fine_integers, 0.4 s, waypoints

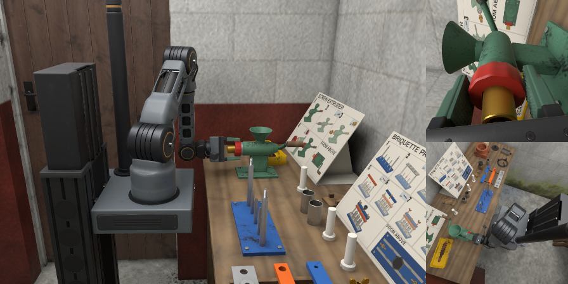R 340 272 906, 100 4 0, 1 -30 -95, 59. Base. Camera 214 -995 1366, 3 95 -32, 100 -3 1
34038,27187,90554,-14367,10179,-14039,5924,0,0,0

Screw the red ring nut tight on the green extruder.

34037,27195,90493,-7631,14237,-7037,4937,-1,0,2
